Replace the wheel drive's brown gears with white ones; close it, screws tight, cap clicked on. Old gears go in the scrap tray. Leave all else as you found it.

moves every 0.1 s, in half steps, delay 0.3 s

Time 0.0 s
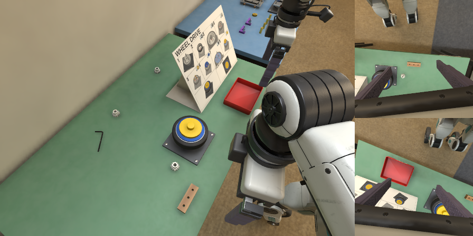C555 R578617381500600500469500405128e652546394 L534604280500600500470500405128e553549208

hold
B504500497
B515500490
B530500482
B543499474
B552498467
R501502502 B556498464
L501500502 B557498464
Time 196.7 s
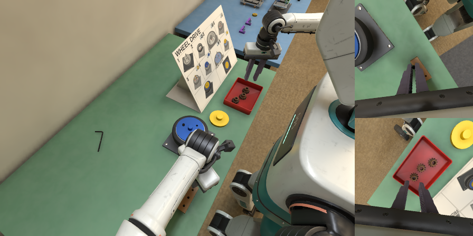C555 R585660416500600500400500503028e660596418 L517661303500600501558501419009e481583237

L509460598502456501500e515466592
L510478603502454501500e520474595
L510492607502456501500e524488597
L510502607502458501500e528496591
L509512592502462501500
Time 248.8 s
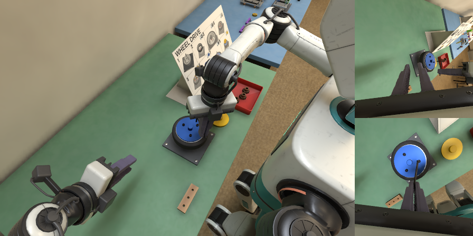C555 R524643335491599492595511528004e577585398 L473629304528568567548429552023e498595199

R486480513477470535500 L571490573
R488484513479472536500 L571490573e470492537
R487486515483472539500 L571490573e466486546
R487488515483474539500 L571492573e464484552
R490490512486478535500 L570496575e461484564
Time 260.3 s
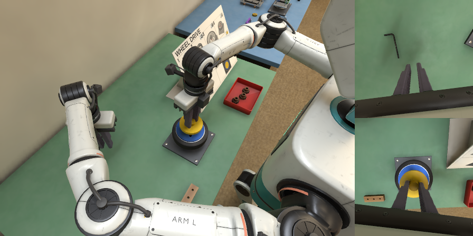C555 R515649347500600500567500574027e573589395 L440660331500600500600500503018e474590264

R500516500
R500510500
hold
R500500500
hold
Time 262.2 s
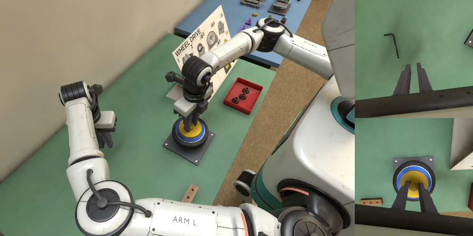C555 R515654347500600500567500574027e573592395 L440660331500600500600500503018e474590264

R500500500
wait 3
R500500500500500500523 L500502500500500500540
L500500500500500500540
L500500500500500500540
L500500500500500500540
L500500500500500500540
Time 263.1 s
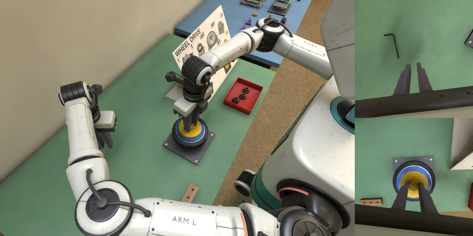C555 R515654347500600500567500574027e573592395 L440660331500600500600500503018e474590264

L500500500500500500540
L500500500500500500532
hold
R500492500
R500472500
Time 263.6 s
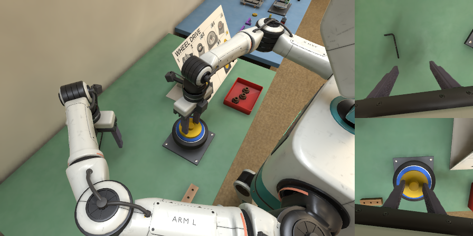C555 R515654347500600500567500574050e573592395 L440660331500600500600500503100e474590264

R507456504500500500540
R530448511500500500540
R551448519500500500540
R562450524500500500540
R567452528501500498540
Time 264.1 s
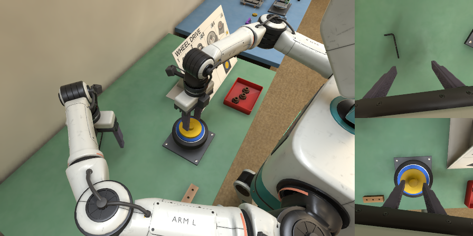C555 R518646349500600500567500574050e575587397 L440660331500600500600500503100e474590264

R569454528501500498525e556460537
R566456525e559456534
R556464521e545472524
R540476514
R517488505
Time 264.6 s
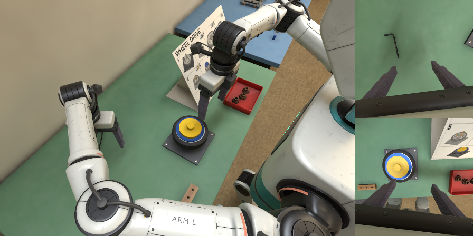C555 R536632356499600500567500574100e590578407 L440660331500600500600500503100e474590264

hold
R500500500
hold
hold
hold
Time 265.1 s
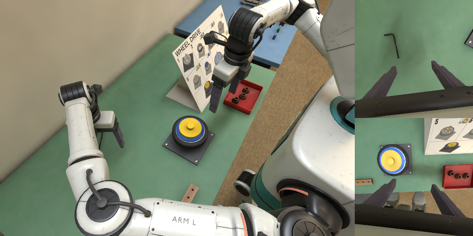C555 R541629357500600500567500574100e594577409 L440660331500600500600500503100e474590264

hold
hold
hold
hold
hold
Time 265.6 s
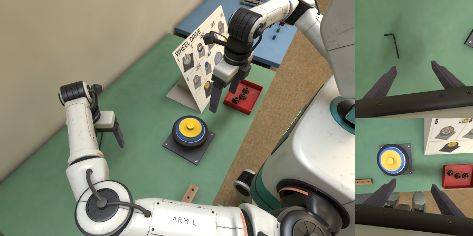C555 R541629357500600500567500574100e593577409 L440660331500600500600500503100e474590264

hold
hold
hold
hold
hold
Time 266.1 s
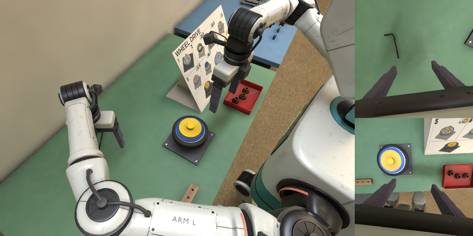C555 R541629357500600500567500574100e593577409 L440660331500600500600500503100e474590264

done
